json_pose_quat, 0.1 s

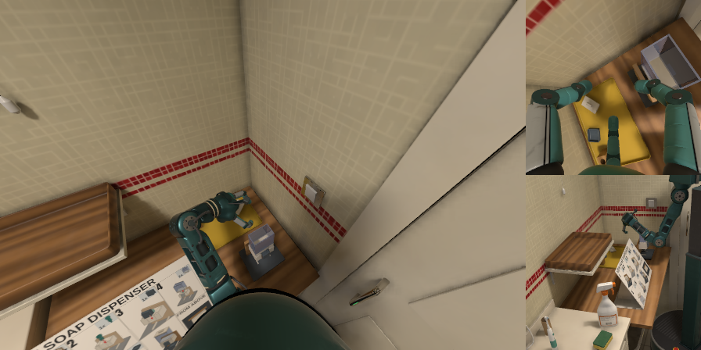R 477 65 244, 32 -48 -82, -78 36 -52, 73, tips 0 -44 152, 39 22 152, -39 23 152. Base. Camera 111 -1 818, 70 -1 -71, -2 -100 0
{"arm": {"position": [0.477, 0.065, 0.244], "rotation": [0.019, -0.479, 0.824, -0.303], "gripper": 0.073, "thumb": [0.000, -0.044, 0.152], "index": [0.039, 0.022, 0.152], "middle": [-0.039, 0.023, 0.152]}, "base": [0.000, 0.000, 0.000]}

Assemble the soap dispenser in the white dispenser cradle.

{"arm": {"position": [0.524, 0.082, 0.221], "rotation": [0.051, -0.496, 0.818, -0.287], "thumb": [0.000, -0.045, 0.153], "index": [0.039, 0.023, 0.153], "middle": [-0.039, 0.023, 0.153]}}
